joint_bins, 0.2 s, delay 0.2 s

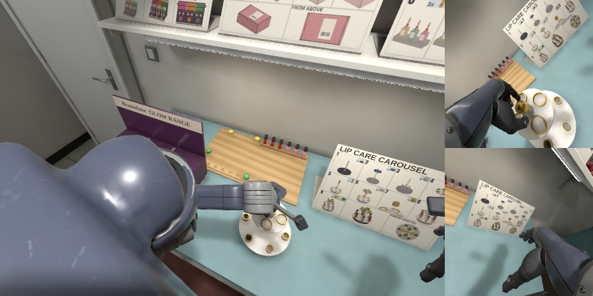R joints -32 43 20 113 -23 -115 -5, 479 -115 377, 0 0 -100, 100 0 0, 96, tips 15 -12 123, 21 106 124, 4 106 125, -13 107 122, -28 104 102. L joints 79 39 -111 124 6 -84 57, 398 189 198, 0 -1 -100, -98 -20 0, 24, tips 14 -20 124, 15 -74 125, 7 -44 74, -10 -40 66, -22 -39 60. Torso joints 745. Base. Head 51 46. Camera 84 64 788, 44 54 -72, 77 -63 0

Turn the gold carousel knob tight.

128 128 128 128 128 128 128 255 128 128 128 128 128 128 128 128 128 128 128 128 128 128 128 128 128 128 128 128 128 128 46 128 128 128 128 129 128 128 128 128 128 128 128 128 128 128 128 128 128 128 128 128
